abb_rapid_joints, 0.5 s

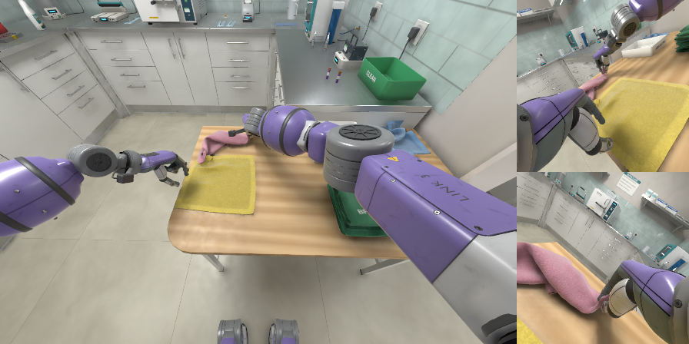R joints 98 0 -97 39 38 -35 61, 726 38 842, 24 4 -97, 96 17 24, 0, tips 6 43 122, 17 54 125, 7 45 62, -10 43 56. L joints 56 67 -47 102 84 -39 -4, 495 252 856, -2 -24 -97, -88 47 -10, 16, tips 15 -25 124, 15 -69 125, 6 -44 74, -10 -40 66. Torso joints 434. Base. Head 0 52. Camera 161 0 1310, 62 0 -78, 0 -100 0
T_ROB_R: MoveAbsJ [97.7,-0.5,-96.9,39.0,37.7,-34.5,61.2], vmax, fine, tool0;
T_ROB_R: g_MoveTo 0.0;
T_ROB_R: Set_thumb [5.8,42.8,122.4];
T_ROB_R: Set_index [16.8,53.7,124.6];
T_ROB_R: Set_middle [6.7,44.8,62.5];
T_ROB_R: Set_ring [-10.2,43.5,55.7];
T_ROB_L: MoveAbsJ [56.2,67.0,-46.6,102.0,83.7,-39.1,-4.5], vmax, fine, tool0;
T_ROB_L: g_MoveTo 16.3;
T_ROB_L: Set_thumb [14.6,-25.0,124.1];
T_ROB_L: Set_index [15.2,-69.0,125.1];
T_ROB_L: Set_middle [6.3,-43.6,74.4];
T_ROB_L: Set_ring [-9.7,-40.4,65.7];
Set_torso [433.9];
Set_base [0.0,0.0,0.0];
Set_head [-0.1,51.7];

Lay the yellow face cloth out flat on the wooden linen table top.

T_ROB_R: MoveAbsJ [97.7,-1.0,-96.8,37.9,38.2,-34.2,60.5], vmax, fine, tool0;
T_ROB_R: Set_thumb [14.8,37.8,124.4];
T_ROB_R: Set_index [16.0,56.7,125.6];
T_ROB_R: Set_middle [6.6,44.8,69.8];
T_ROB_R: Set_ring [-10.1,40.2,64.8];
T_ROB_L: MoveAbsJ [56.2,67.0,-46.6,102.0,83.6,-39.1,-4.4], vmax, fine, tool0;
T_ROB_L: g_MoveTo 16.5;
T_ROB_L: Set_thumb [14.8,-25.0,124.1];
T_ROB_L: Set_index [14.9,-69.2,125.0];
T_ROB_L: Set_middle [6.3,-43.5,73.8];
T_ROB_L: Set_ring [-9.7,-40.4,65.5];
Set_base [-0.1,0.0,0.0];
